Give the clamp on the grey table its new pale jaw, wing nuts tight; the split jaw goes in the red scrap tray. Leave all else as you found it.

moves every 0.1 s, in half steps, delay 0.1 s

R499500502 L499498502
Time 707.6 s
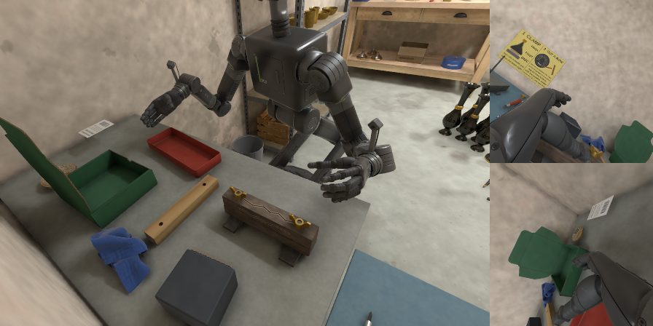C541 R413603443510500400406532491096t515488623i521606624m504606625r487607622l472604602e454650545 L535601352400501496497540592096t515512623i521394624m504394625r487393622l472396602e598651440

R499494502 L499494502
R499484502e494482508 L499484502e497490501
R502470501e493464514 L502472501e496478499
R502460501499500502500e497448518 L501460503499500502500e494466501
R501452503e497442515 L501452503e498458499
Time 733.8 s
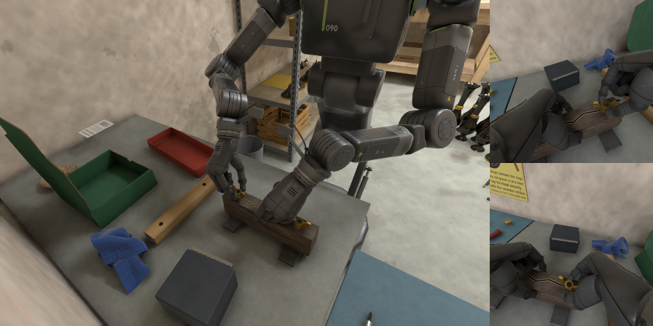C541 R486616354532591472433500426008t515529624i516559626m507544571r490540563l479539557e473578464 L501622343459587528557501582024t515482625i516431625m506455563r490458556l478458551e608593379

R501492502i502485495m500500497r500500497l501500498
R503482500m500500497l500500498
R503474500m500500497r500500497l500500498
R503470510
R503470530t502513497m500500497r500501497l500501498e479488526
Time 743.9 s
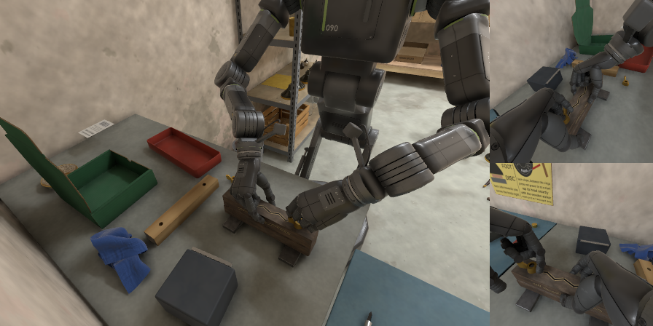C541 R503623342541587471444500417024t516519624i515570625m506545562r490543556l478542550e482582454 L524615335487591540595500530032t515487625i516424626m506456574r490460566l479461559e619580363

L525498461i499495499
L538498474
L547496489i498499499
R501510504 L547498509i498502500
L542498526i499504500
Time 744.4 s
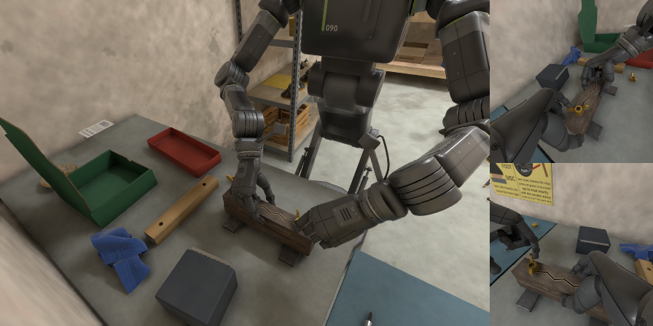C541 R503623342541587472444500417024t516519624i515570625m506545562r490543556l478542550e482582454 L532615327487591540595500530036t515487625i515415625m506456574r490460566l479461559e623578361

L527498542i500505500
L509498548i501506500e533510510
L491498547i501506501
L474498542i501505501
L462498529
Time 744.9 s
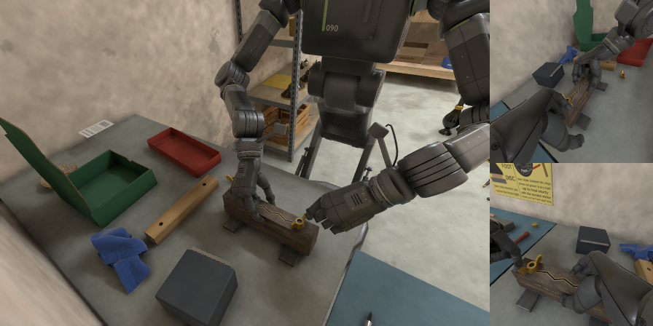C541 R503623342541587471444499417024t516519624i515570625m506545562r490543556l478542550e482582454 L536614335487591539595500530034t515487625i514419625m506456574r490460566l479461559e630581363

L452498514
L452498494i501499500
L460498477
L475498464i500496500
L490498454i500495500
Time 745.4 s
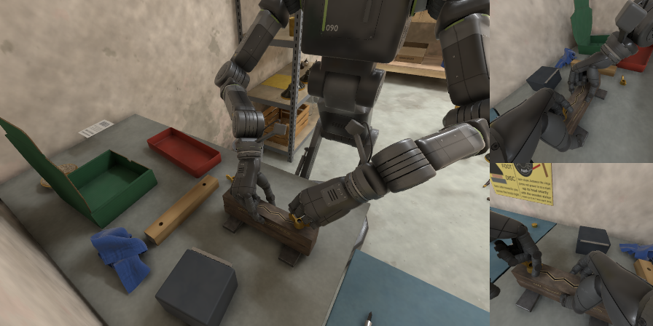C541 R503623342541587471444499417024t516519624i515570625m506545562r490543556l478542550e482582454 L526614337487591540595500530031t515487625i516425626m506456574r490460566l479461559e621580363

L508498454i499495500
L525498461i499495500
L541498474
L550498490
L547498509i499502499
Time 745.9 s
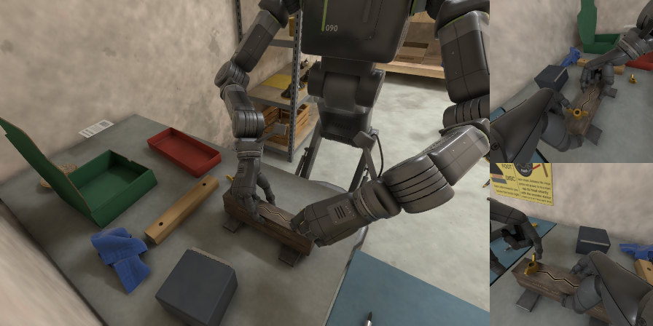C541 R503623342541587471444499417024t516519624i515570625m506545562r490543556l478542550e482582454 L529614327487591540595500530036t515487625i515416626m506456574r490460566l479461559e621577361

L541498527
L526498541i500505500
L509498548i501506500
L489498548i501506500
L473498541i501505500
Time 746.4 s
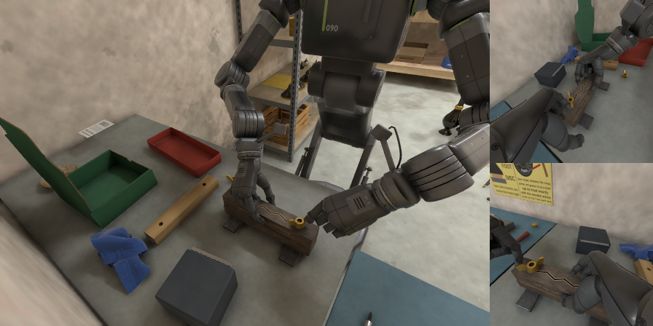C541 R503623342541587472444500417024t516519624i515570625m506545562r490543556l478542550e482582454 L536614333487591540595500530035t515487625i514417625m506456574r490460566l479461559e629580363

R500512503 L461498527
L452496514i501501500
L454500495i501499501
L459500476i501497501
L475500461i500495501
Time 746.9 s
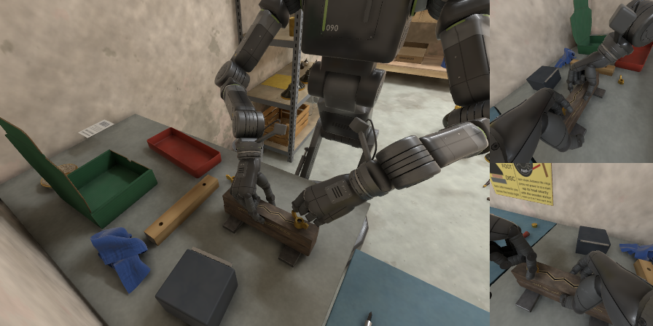C541 R503623342541587471444499417024t516519624i515570625m506545562r490543556l478542550e482582454 L526614338487591540595500530031t515487625i516425625m506456574r490460566l479461559e621580363

L493500455i500495500
L508498461
R501512504 L518498474i499499500
L516498485
L511498494
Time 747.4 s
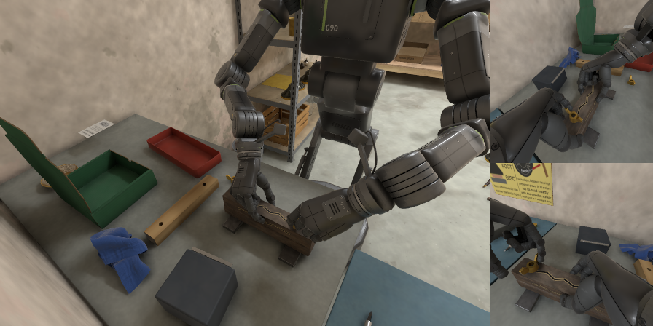C541 R503623342541587471444499417024t516519624i515570625m506545562r490543556l478542550e482582454 L526614329487591540595500530034t515487625i516419626m506456574r490460566l479461559e617578361

hold
hold
hold
L485500504t500495500i500505500
L471502505
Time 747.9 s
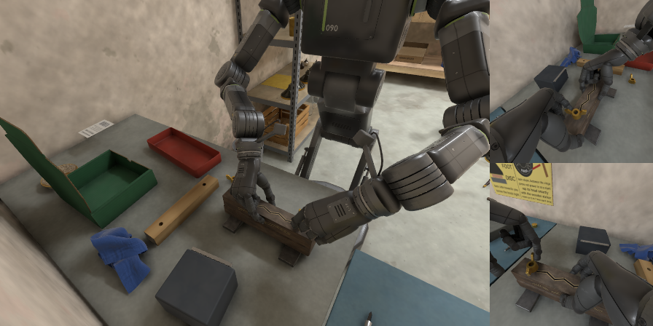C541 R503623342541587471444499417024t516519624i515570625m506545562r490543556l478542550e482582454 L527614329487591540595500530034t515487625i515419626m506456574r490460566l479461559e618578361

L469504506t500495500i500506500
L480506503t500495500i500507500
L490504503t500496500i500507500
Lt500495500i500507500
Lt500495499i500508499
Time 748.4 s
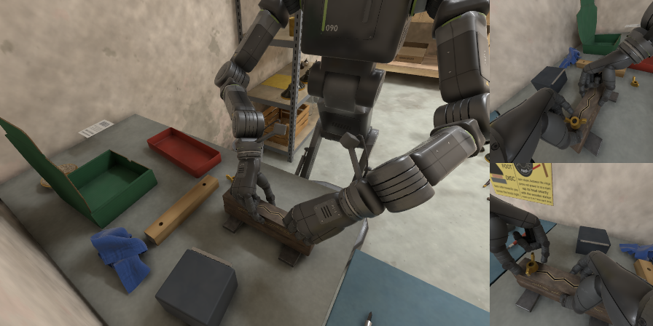C541 R503623342541587471444499417024t516519624i515570625m506545562r490543556l478542550e482582454 L522615329487591540595500530022t515479625i515429626m506456574r490460566l479461559e613577361

Lt500494499i501508499
Lt500495500i501507500
hold
Lt500497500i500504500
Lt499495500i500506500
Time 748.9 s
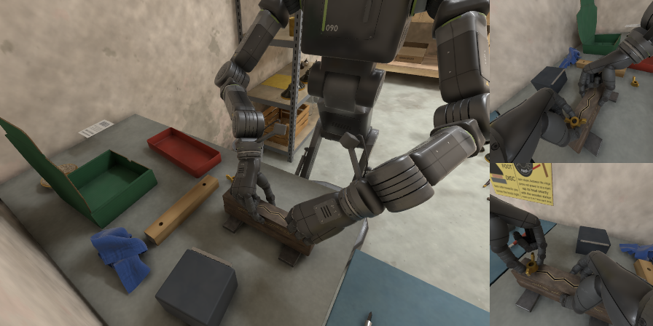C541 R503623342541587471444499417024t516519624i515570625m506545562r490543556l478542550e482582454 L522615329487591540595500530010t515472625i516438626m506456574r490460566l479461559e613577361

Lt500495500i500503500
L501500502t500499500
Lt500495498i501507497
Lt501490497i502512496m500500497r500500498l500500497
Rt499523494 Lt501487496i502515495r500500497l501500497
Lm500500497
Lt501487496m500500497r500500497l501499498
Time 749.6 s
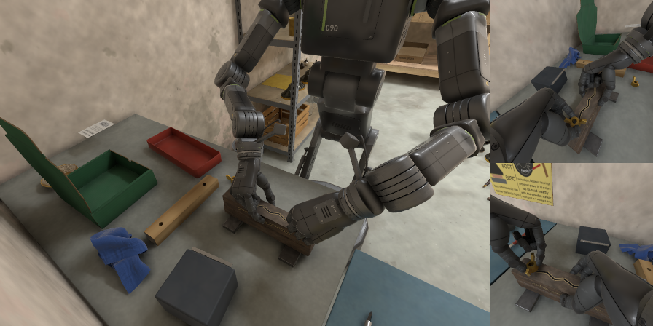C541 R503623342541587471444499417024t516519624i515570625m506545562r490543556l478542550e482582454 L521616329487591540595500530007t515470624i516441626m506456572r490460564l479461557e613577361

R501508504 L501496502m500500497r500500497l500500498
R501504502 L500490500m500500497l500500498
R501498502 L500482500t501488497m500500497r500500497l500500498
R501494502 L501472502
R500488503 L504472502498498501500m500500497r500499497l500499498
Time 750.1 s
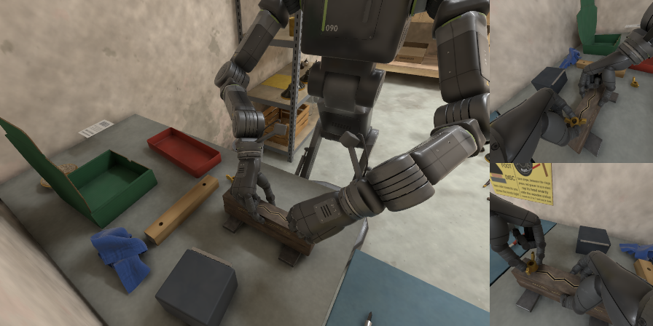C541 R503622342541587472444500417024t515519624i515570625m506545562r490543556l478542550e482582454 L521614329487591540595500530006t515470624i516441626m507456568r491460560l479460554e613577361

R500484503 L504476502498494504500
R501482502 L504482502499492506500t501486496m500500497l500499498
R501482502 L504482502499492506500r499499499
R501482502 L509484498498490507500
R500482503 L516488495498488507500
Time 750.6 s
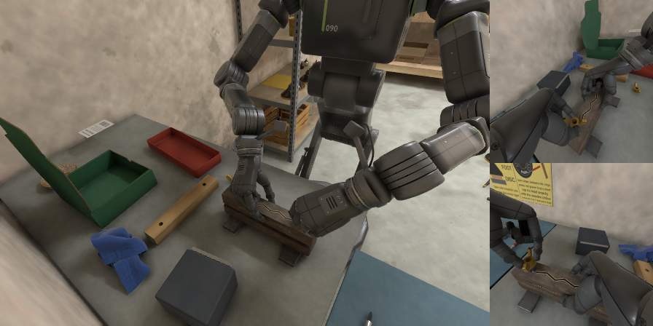C541 R504620342541587472443500418024t514519624i515570625m506545562r490543556l478542550e482581454 L522609329483591538594503534007t515470624i516441626m507456564r490459557l479459552e617577361

R500482503 L522490493498486507500m500499499r500499499l500499499
R500482503 L522488493496486508500
R501482502t502523495 L524488492496486508500e539506505
R500482503 L527490492496486508500
R500482503 L528490491496486508500
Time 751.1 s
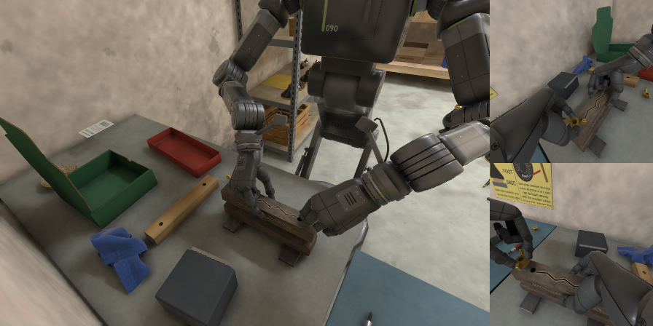C541 R504617342541587472443500418024t514519624i515570625m506545562r490543556l478542550e481580454 L527607327473590533589510545007t515470624i516441626m507455563r490458556l478458551e625580363

R500480503e490488497 L528490491496486508500
R500478503 L527488489496486508500
R500476503 L526490491496486508500
R500476503 L524492492496486508500
R500472503 L524492492496488508500
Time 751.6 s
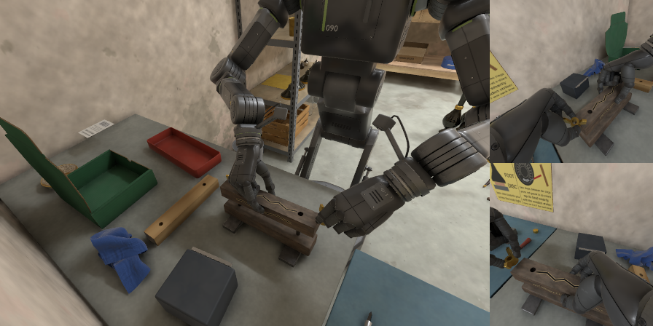C541 R504612342541587472443500418024t514519624i515570625m506545562r490543556l478542550e479578453 L534604323462589525581519556007t515470624i516441626m507455563r490458556l478458551e637582366

R491470514 L524490492498488507500
R474470532 L521492494498490507500
R456476554500502500500t504523494 L519492495498490507500
R441480570 L516492495496490505500
R432488582500502500500 L516492495496490505500
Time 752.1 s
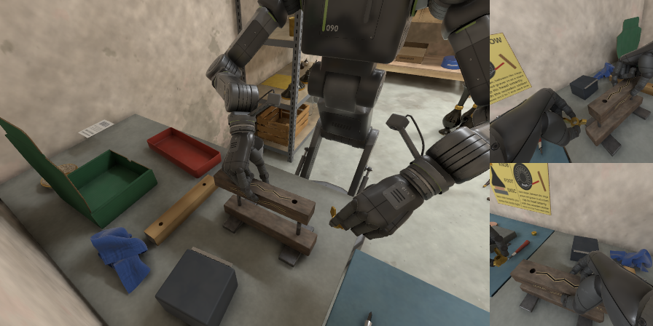C541 R499606348541587471443500418024t513519624i515570625m506545562r490543556l478542550e475577458 L539603320455587520574524563007t515470624i516441626m507455563r490458556l478458551e642583369

R425498587500502500500e455484590 L515492496498492504500
R427508589500502500500e460480593 L513494497498492504500
R425514587500502500500e467478595 L512494496498492504500
R425516587500502500500e474474595 L512494496498494504500
R427518589500504500500e477470593 L510496497500496503500
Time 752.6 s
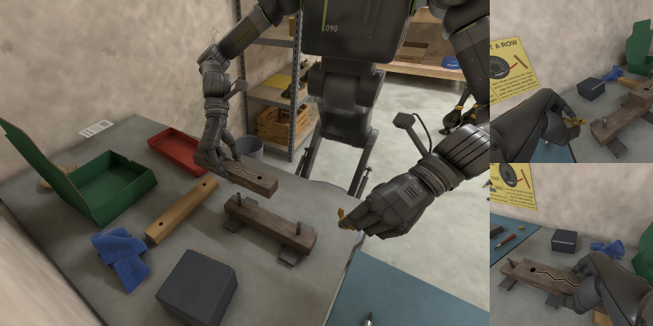C541 R481607369540587470441500419023t515520624i515570625m506545562r490543556l478542550e465573481 L542602319450585514568529568007t515470624i516441626m507455563r490458556l478458551e646584371

R427516589 L509494498500496503500
R425518590 L509496498500496503500t502486496r500499500
R425516587500502500500 L507494500498496501500
R427516586500504500500 L506496501498498501500
R427516586
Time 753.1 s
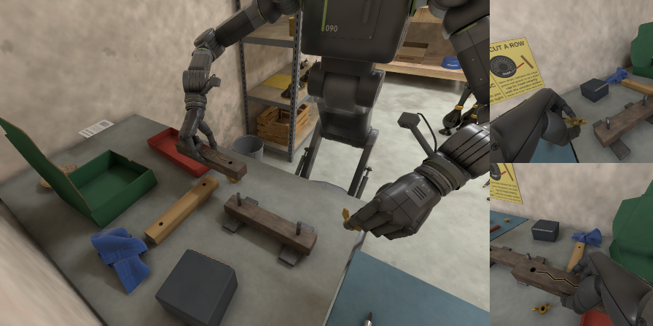C541 R462612391539587469439499420023t515520624i515570625m506545562r490543556l478542550e460564504 L544601318448584512565530570007t515470624i516441626m507455563r490457556l478458551e648585372

R427516586502502499500
R430516583502502499500
R433516581500504500500
R440514573
R444512568
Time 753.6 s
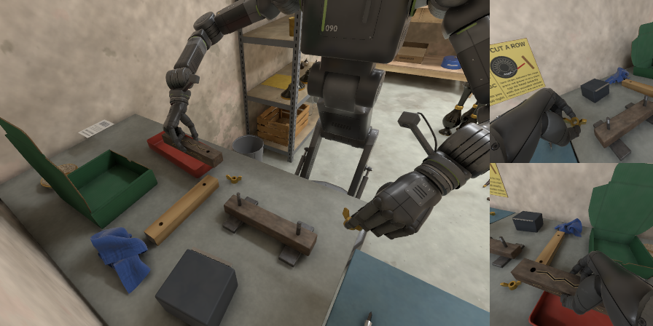C541 R443617412539587469437500422023t515520624i515570625m506545562r490543556l478542550e460553518 L544601318447584511564531570007t515470624i516441626m507455563r490457556l478458551e648585372

R449514559500502500500
R457522553 L502500499
R469532539500502500500
R479540526
R489540516
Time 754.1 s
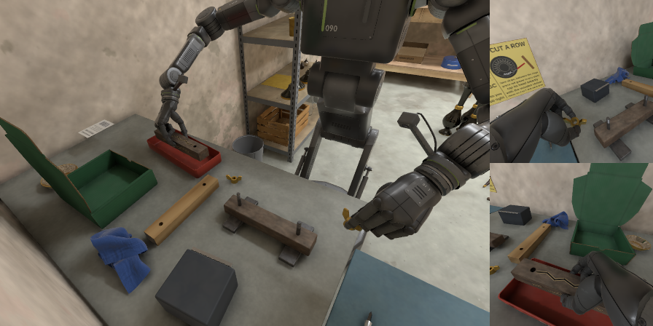C541 R431623426538587468436500423023t515520624i515570625m506545562r490543556l478542550e462551524 L544601318447584511564531570007t515470624i516441626m507455563r490457556l478458551e648585372

R496534508501502502500
R500530503
R501524502
R503514500
hold
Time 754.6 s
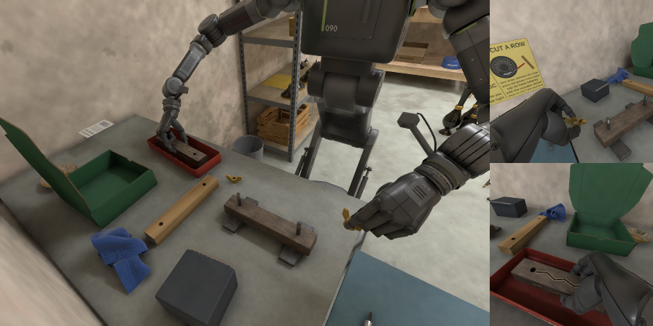C541 R429633428538587468435500424023t515520624i515570625m506545562r490543556l478542550e464558522 L544601318447584511564531570007t515470624i516441626m507455563r490457556l478458551e648585372

hold
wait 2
L502500499
L503500498
hold
hold
